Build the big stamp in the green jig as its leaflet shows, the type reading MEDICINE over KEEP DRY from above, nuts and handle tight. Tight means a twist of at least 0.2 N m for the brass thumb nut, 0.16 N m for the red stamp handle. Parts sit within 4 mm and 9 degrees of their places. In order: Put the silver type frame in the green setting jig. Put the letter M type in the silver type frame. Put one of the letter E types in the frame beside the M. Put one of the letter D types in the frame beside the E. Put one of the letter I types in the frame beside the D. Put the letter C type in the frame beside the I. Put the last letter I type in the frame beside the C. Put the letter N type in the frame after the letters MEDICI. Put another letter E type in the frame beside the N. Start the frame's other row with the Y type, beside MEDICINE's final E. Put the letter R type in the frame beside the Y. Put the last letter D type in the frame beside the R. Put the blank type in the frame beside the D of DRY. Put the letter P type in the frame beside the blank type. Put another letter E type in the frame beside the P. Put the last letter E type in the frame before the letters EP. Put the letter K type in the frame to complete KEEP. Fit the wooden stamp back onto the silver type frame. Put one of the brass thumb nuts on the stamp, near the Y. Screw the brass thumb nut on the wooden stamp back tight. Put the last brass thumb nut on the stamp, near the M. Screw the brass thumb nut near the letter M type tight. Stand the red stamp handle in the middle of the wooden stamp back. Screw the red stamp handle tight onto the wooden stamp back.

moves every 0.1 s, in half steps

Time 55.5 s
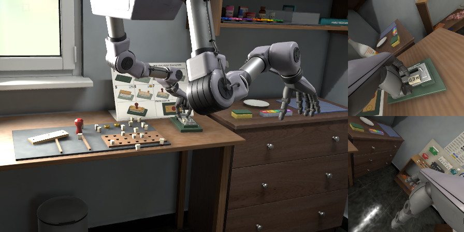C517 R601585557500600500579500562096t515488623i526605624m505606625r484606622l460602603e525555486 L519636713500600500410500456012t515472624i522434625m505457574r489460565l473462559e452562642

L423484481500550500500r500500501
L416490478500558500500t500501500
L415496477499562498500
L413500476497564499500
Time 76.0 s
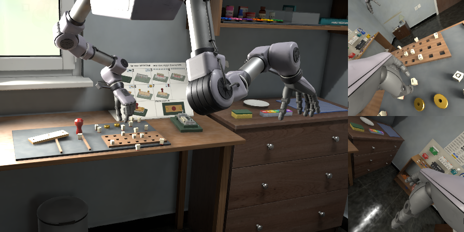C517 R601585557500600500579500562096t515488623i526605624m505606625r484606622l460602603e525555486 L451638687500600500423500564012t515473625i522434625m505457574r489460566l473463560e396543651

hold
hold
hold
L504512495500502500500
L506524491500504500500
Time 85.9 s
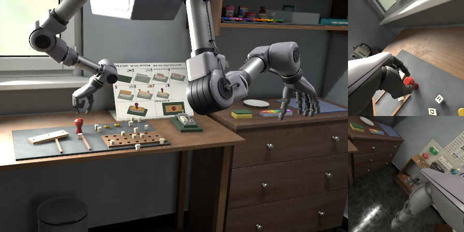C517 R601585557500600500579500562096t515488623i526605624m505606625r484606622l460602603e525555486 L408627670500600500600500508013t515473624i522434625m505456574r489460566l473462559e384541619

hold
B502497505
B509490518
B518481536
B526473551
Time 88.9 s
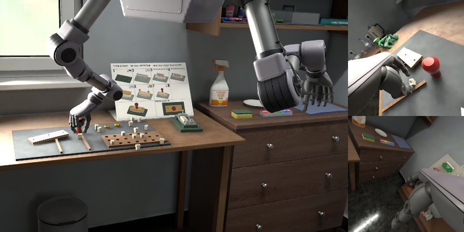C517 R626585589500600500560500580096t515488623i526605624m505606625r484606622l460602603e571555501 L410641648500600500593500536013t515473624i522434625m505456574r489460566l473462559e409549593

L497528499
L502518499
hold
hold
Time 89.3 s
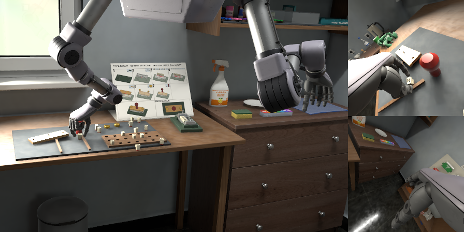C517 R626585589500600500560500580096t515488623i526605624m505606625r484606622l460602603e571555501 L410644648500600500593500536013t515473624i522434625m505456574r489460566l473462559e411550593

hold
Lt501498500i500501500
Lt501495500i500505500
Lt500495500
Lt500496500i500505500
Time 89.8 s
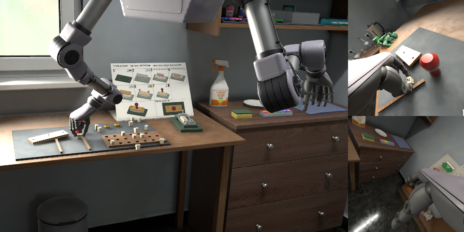C517 R626585589500600500560500580096t515488623i526605624m505606625r484606622l460602603e571555501 L410644648500600500593500536007t515469624i522438626m505456574r489460566l473462559e411550593

Lt500496500i500505500
Lt500498499i500503499
Lt501494498i500506497m500500499r500500498l500500499
Lt501490497i499510496m500500497r500500497l500500497
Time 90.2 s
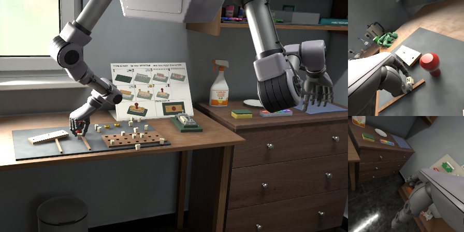C517 R626585589500600500560500580096t515488623i526605624m505606625r484606622l460602603e571555501 L410644648500600500593500536005t515468624i522439625m505456574r489460566l473462559e411550593

L500498500t501489497r500500497
L501486502m500500497r500500497l500500498
L507474507500506500500t502490497i499510497m500500497r500500497l500500498
L534472526499526503500m500500497r500500497l500500498
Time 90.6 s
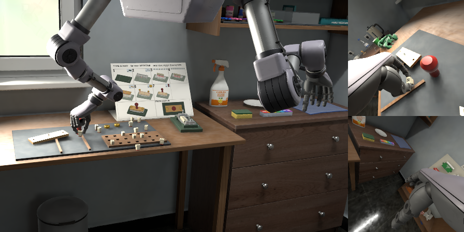C517 R626585589500600500560500580096t515488623i526605624m505606625r484606622l460602603e571555501 L410641648500600500594500535004t514467624i522440625m505456570r489460562l473462556e410549593

L563476545501548504500t503490497m500500497r500500497l500500498
L585482557501562504500
L589484563502570506500m500500497r500499497l500499498
L589488563503570505500
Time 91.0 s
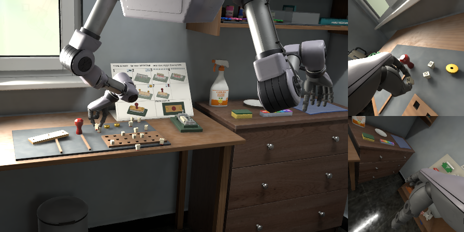C517 R626585589500600500560500580096t515488623i526605624m505606625r484606622l460602603e571555501 L426637660497600501600503493004t515467624i522439625m505456566r489460558l473462553e422556590

L591488562505570504500m500500497l500499498
L589490563505572504500m500499498r500499499
L589490563505570504500
L589492563506570501500m500499499r500498499l500499499
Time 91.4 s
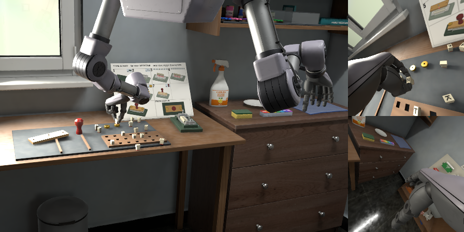C517 R626585589500600500560500580096t515488623i526605624m505606625r484606622l460602603e571555501 L448634676495600506578508438004t515467624i522439625m505455563r488458556l473461552e433561589

L592492564506572501500
L587494563506572501500
L587494563506570498500
L588496564506570498500
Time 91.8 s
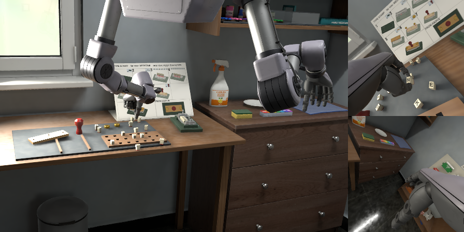C517 R626585589500600500560500580096t515488623i526605624m505606625r484606622l460602603e571555501 L467632690498599511536511407004t515467624i522439625m505455563r488457556l472460551e438563592

L587496563506570498500
L588496564507572496500
L588498564507572496500
L585500564505570497500
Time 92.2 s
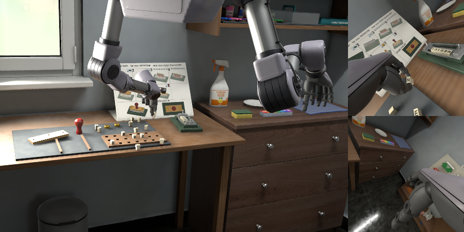C517 R626585589500600500560500580096t515488623i526605624m505606625r484606622l460602603e571555501 L484632702505599514490515402004t515467624i522439625m505455563r488457556l472460551e443565602

L586500566504570495500
L583500565504568495500
L582500563503568493500
L581500562503566493500
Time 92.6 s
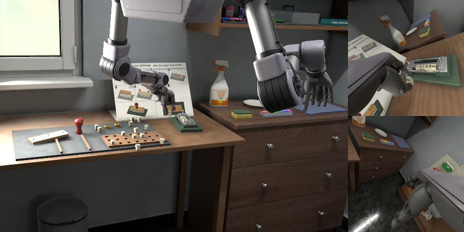C517 R626585589500600500560500580096t515488623i526605624m505606625r484606622l460602603e571555501 L505633718516598511438518424004t515467624i522439625m505455563r488457556l472460551e450565621

L579500563503564493500
L563502549501550494500
L544502534499534496500
L522502515499518498500
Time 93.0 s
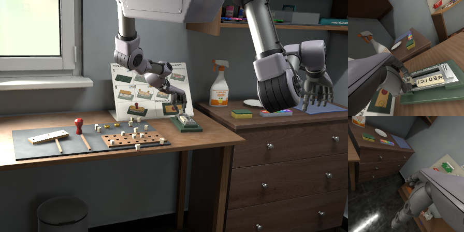C517 R626585589500600500560500580096t515488623i526605624m505606625r484606622l460602603e571555501 L517634727521598506417521448004t515467624i522439625m505455563r488457556l472460551e460559643

hold
L500500500499502498500
hold
hold
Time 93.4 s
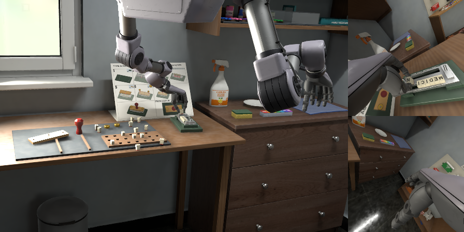C517 R626585589500600500560500580096t515488623i526605624m505606625r484606622l460602603e571555501 L517634727522597505417521449004t515467624i522439625m505455563r488457556l472460551e461558645

L500510500
L500520500
L503520501
L503518501
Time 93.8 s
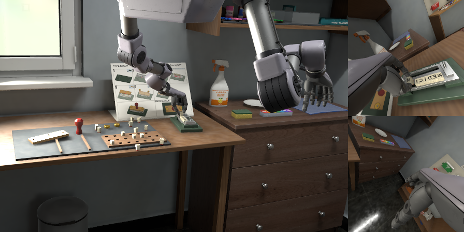C517 R626585589500600500560500580096t515488623i526605624m505606625r484606622l460602603e571555501 L518637727522597505417522449004t515467624i522439625m505455563r488457556l472460551e463557647

L500512500
L498504501
L494504499501500504500
L494504499499500510500
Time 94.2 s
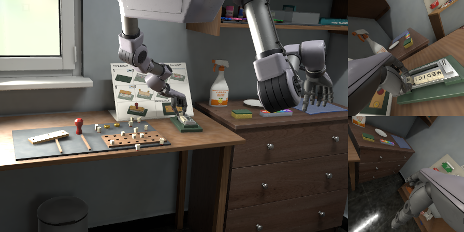C517 R626585589500600500560500580096t515488623i526605624m505606625r484606622l460602603e571555501 L517639727520598505416520449004t515467624i522439625m505455563r488457556l472460551e464556648

L503506498494500520500
L513504501493500529500
L513504501493500526500
L511504498495500518500
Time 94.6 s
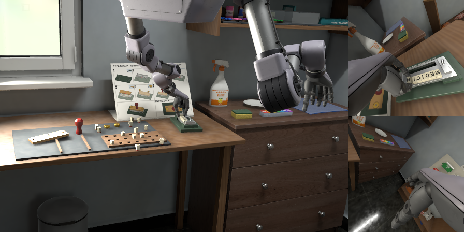C517 R626585589500600500560500580096t515488623i526605624m505606625r484606622l460602603e571555501 L518640727503600500414503449004t515467624i522439625m505455563r488457556l472460551e471555648

L507502496
L504502492
L501502494501500502500
hold
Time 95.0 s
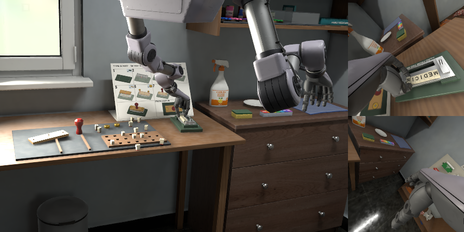C517 R626585589500600500560500580096t515488623i526605624m505606625r484606622l460602603e571555501 L519640726500600500414500449005t515467624i522440625m505455563r488457556l472460551e473555648

hold
hold
Lt501495499i499506498
Lt500501500i500501500
Li500499500
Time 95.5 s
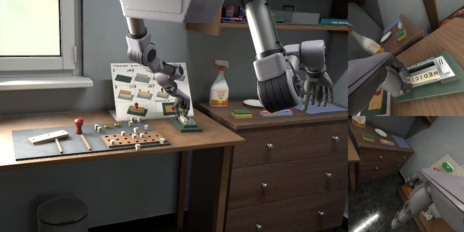C517 R626585589500600500560500580096t515488623i526605624m505606625r484606622l460602603e571555501 L519640726500600500414500449006t514468624i522439626m505455563r488457556l472460551e473555648

L500498500
L500498500t501500500i500499500
L500500500t500501500i500499500
Lt500503500i500496500
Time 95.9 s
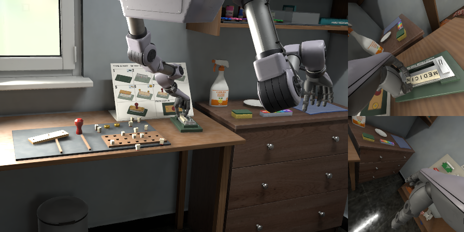C517 R626585589500600500560500580096t515488623i526605624m505606625r484606622l460602603e571555501 L519640726500600500414500449008t515469624i522437626m505455563r488457556l472460551e473555648

Li500497500
Lm500501504r500501503l500501503
Lt500502500m500502507r500501505l500501504
Lm500502507r500501505l500501504
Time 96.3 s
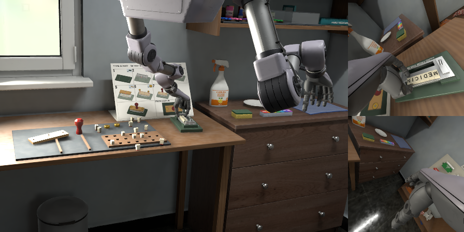C517 R626585589500600500560500580096t515488623i526605624m505606625r484606622l460602603e571555501 L519640726500600500414500449011t514472624i522435626m505457568r488458559l473461554e473555648

L500498500t501501500m500500506r500501505l500501505
L499492498m500499504r500501505l500501504
L497480495m500499503r500501504l500501503
L486476475500498500500m500500502r500501503
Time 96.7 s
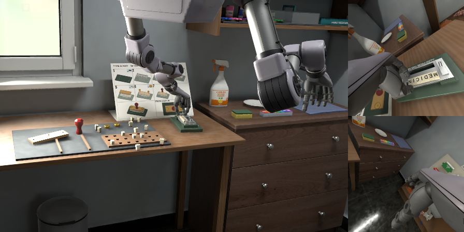C517 R626585589500600500560500580096t515488623i526605624m505606625r484606622l460602603e571555501 L518637725500600500414500448012t515473624i522435626m505456573r489459565l473462559e471556646

L469478442500494500500l500500501
L453486411499492498500
L447492398499492498500
L446496396500492500500
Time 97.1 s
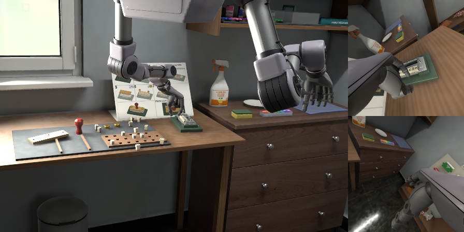C517 R626585589500600500560500580096t515488623i526605624m505606625r484606622l460602603e571555501 L508634706500600501417500444012t515473624i522435626m505457574r489460566l473462559e456564626

L446498392498490501500
L447502394497490499500
L444502393499492498500
L444506393500492500500
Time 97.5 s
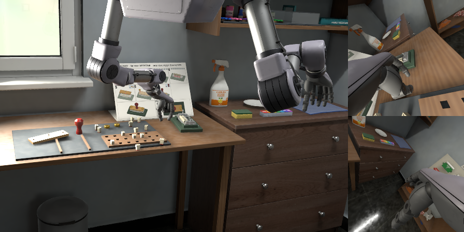C517 R626585589500600500560500580096t515488623i526605624m505606625r484606622l460602603e571555501 L497634683500600500421500438012t515473624i522435626m505457574r489460566l473462559e442565603

L445508395500490500500
L447510394499490498500
L448512395497492499500
L445512395498492501500
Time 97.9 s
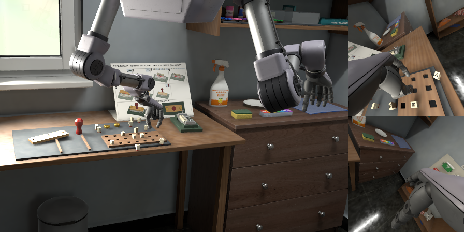C517 R626585589500600500560500580096t515488623i526605624m505606625r484606622l460602603e571555501 L485636660500600500426500433012t515473624i522435626m505457574r489460566l473462559e432558581

L446514396500492500500
L447516398500492500500
L451516408500492500500
L459516419500492500500
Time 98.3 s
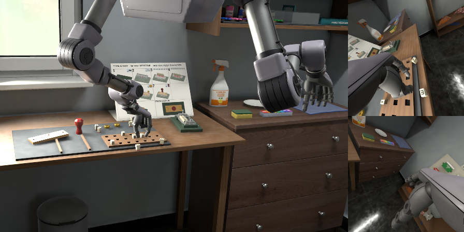C517 R626585589500600500560500580096t515488623i526605624m505606625r484606622l460602603e571555501 L474639638500600500430500428012t515473624i522435626m505457574r489460566l473462559e427548563

L470512440
L482508466500498500500
L493504486
hold
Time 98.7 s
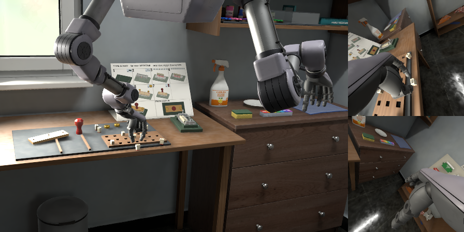C517 R626585589500600500560500580096t515488623i526605624m505606625r484606622l460602603e571555501 L471640632500600500432500427012t515473624i522435626m505457574r489460566l473462559e426543557

L500500500
hold
L502506503500498500500
L507516507500494500500
L507526507
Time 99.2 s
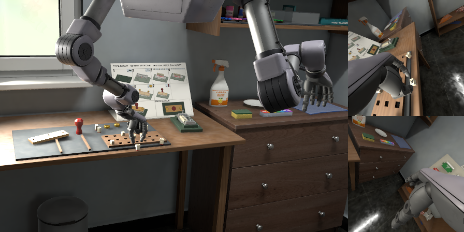C517 R626585589500600500560500580096t515488623i526605624m505606625r484606622l460602603e571555501 L471642632500600500433500426012t515473624i522435626m505457574r489460566l473462559e428544558

L505528504500498500500
L501524502
hold
hold
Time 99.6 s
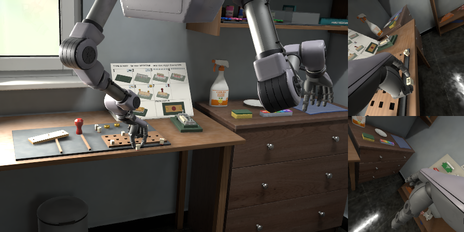C517 R626585589500600500560500580096t515488623i526605624m505606625r484606622l460602603e571555501 L472646633500600500434500425012t515473624i522435626m505457574r489460566l473462559e429546560

hold
Lt500498501i500504500
Lt500496501i500505500
Lt500496500i500506500
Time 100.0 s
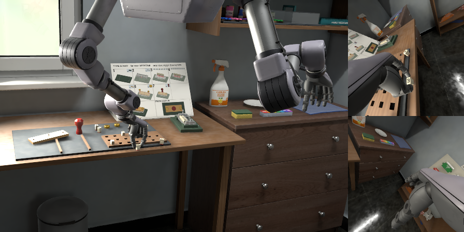C517 R626585589500600500560500580096t515488623i526605624m505606625r484606622l460602603e571555501 L472646633500600500434500425008t515470625i522438626m505457574r489460566l473462559e429546560

Lt500494500i500506500
Lt500498499i500502499
Lt500494498i499505498m500500499r500500499
Lt501490497i499509496m500500497r500500497l500500497
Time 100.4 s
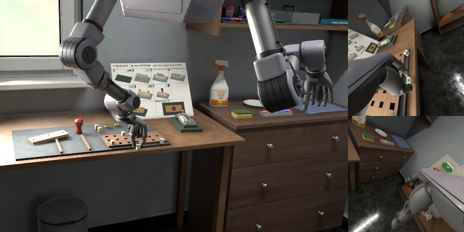C517 R626585589500600500560500580096t515488623i526605624m505606625r484606622l460602603e571555501 L472646633500600500434500425005t515468624i522440626m505457574r489460566l473462559e429546560

Lt501488497i499512496
L500494500m500500497r500500497
L502480503t502489497m500500497r500500497l500500498
L509468521499502498500t503489497m500500497l500500498
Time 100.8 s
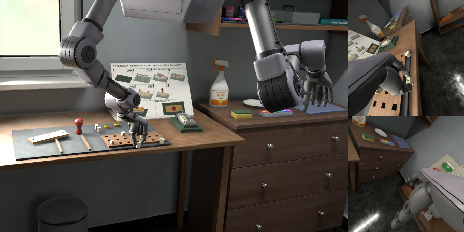C517 R626585589500600500560500580096t515488623i526605624m505606625r484606622l460602603e571555501 L472643634500600500434500425004t514468624i522441625m505457569r489460561l473462556e429546559

L521462551501504497500m500500497r500500497l500500498
L535464580502506496500m500500497l500499498
L546472596504508495500m500500497r500499497l500499498
L550478606503510493500
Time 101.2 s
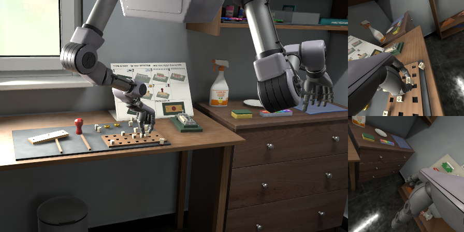C517 R626585589500600500560500580096t515488623i526605624m505606625r484606622l460602603e571555501 L479637649503600502431503428004t514468624i522441625m505456566r489460559l473461553e428551568

L549480607503510493500m500500497r500499498l500499498
L551482610503510493500
L549486607503510493500
L550488609504510492500m500498499r500499499l500499499
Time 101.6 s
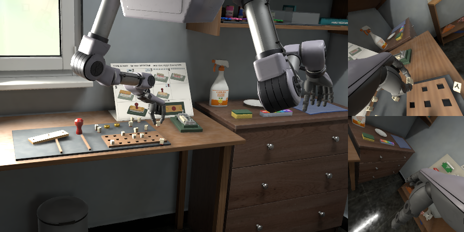C517 R626585589500600500560500580096t515488623i526605624m505606625r484606622l460602603e571555501 L492633676509600504425509435004t514468624i522441626m505456563r488459557l472460551e431560590

L550490609504510492500
L552490612503510493500
L551492610503510493500
L551496610503510493500
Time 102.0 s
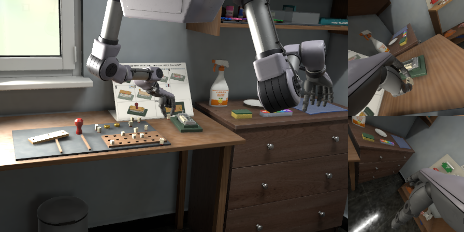C517 R626585589500600500560500580096t515488623i526605624m505606625r484606622l460602603e571555501 L502632697514599505421514440005t514468624i522441625m505455563r488458556l472460551e440564613

L551498610503510493500
L550500609503510493500
L547502605503510493500
L537504586504508495500
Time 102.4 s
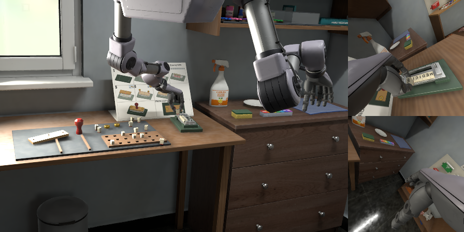C517 R626585589500600500560500580096t515488623i526605624m505606625r484606622l460602603e571555501 L514632723520598505417520448005t514468624i522441625m505455563r488458556l472460551e454561637

L526508562502504496500
L514510532501502497500
L506504513
hold
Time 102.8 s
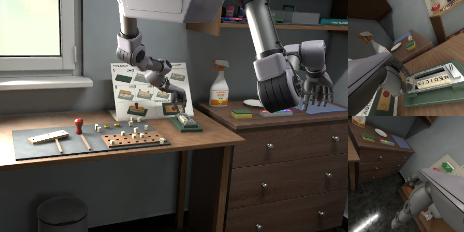C517 R626585589500600500560500580096t515488623i526605624m505606625r484606622l460602603e571555501 L517633730522597505417522449005t514468624i522441625m505455563r488458556l472460551e462556648

hold
Lt504489497r500499500
hold
L502502499
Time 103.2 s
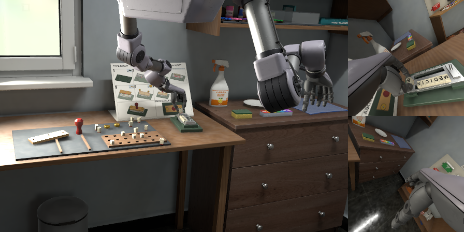C517 R626585589500600500560500580096t515488623i526605624m505606625r484606622l460602603e571555501 L517633730522597505417522449006t516468624i522441626m505455563r488457556l472460551e462556648

L502512499
L501522497501498502500
L501518494
L502508489
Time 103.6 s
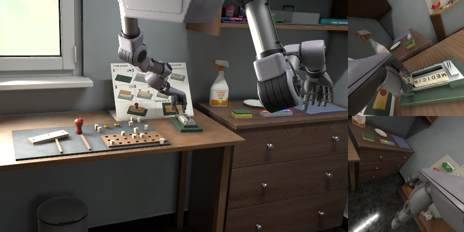C517 R626585589500600500560500580096t515488623i526605624m505606625r484606622l460602603e571555501 L517637729521598506417521448006t516468624i522441626m505455563r488457556l472460551e463556649

L500508493
L499512498
L500510500
hold
